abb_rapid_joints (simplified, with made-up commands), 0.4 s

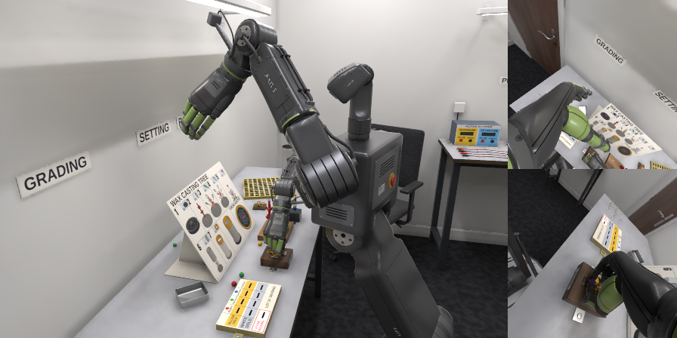R joints 77 11 -105 117 69 -44 0, 225 115 34, 3 1 -100, -34 94 0, 3, tips 18 33 107, 18 57 109, 7 44 67, -10 41 60, -21 40 54. L joints 55 129 3 104 125 -98 107, 229 410 557, 61 -51 -62, -29 -86 42, 96, tips 15 12 123, 21 -106 124, 4 -106 125, -13 -107 122, -28 -104 102. Torso joints 450. Base. Camera -373 994 697, 59 -74 -32, -79 -61 -3
T_ROB_R: MoveAbsJ [76.8,10.9,-104.6,117.2,68.5,-44.2,0.1], v10, fine, tool0;
T_ROB_R: g_MoveTo 2.8;
T_ROB_R: Set_thumb [18.0,33.0,106.6];
T_ROB_R: Set_index [18.3,57.3,108.6];
T_ROB_R: Set_middle [6.8,44.3,66.8];
T_ROB_R: Set_ring [-10.0,41.2,59.6];
T_ROB_R: Set_little [-21.2,40.5,54.0];
T_ROB_L: MoveAbsJ [55.2,128.7,3.2,104.4,124.9,-98.3,106.6], v10, fine, tool0;
T_ROB_L: g_MoveTo 96.0;
T_ROB_L: Set_thumb [15.0,12.0,123.1];
T_ROB_L: Set_index [21.1,-105.6,124.2];
T_ROB_L: Set_middle [4.0,-106.2,125.3];
T_ROB_L: Set_ring [-12.6,-106.9,121.5];
T_ROB_L: Set_little [-28.1,-104.4,102.2];
Set_torso [449.6];
Set_base [0.0,0.0,0.0];

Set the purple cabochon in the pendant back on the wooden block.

T_ROB_R: MoveAbsJ [76.3,11.1,-104.9,117.6,67.5,-44.2,0.7], v20, fine, tool0;
T_ROB_R: g_MoveTo 0.0;
T_ROB_R: Set_thumb [17.9,34.6,105.5];
T_ROB_R: Set_index [19.5,52.8,106.1];
T_ROB_R: Set_middle [6.8,44.3,67.0];
T_ROB_R: Set_ring [-10.2,41.6,59.1];
T_ROB_R: Set_little [-20.7,40.5,54.1];
Set_base [-0.1,-0.1,0.0];
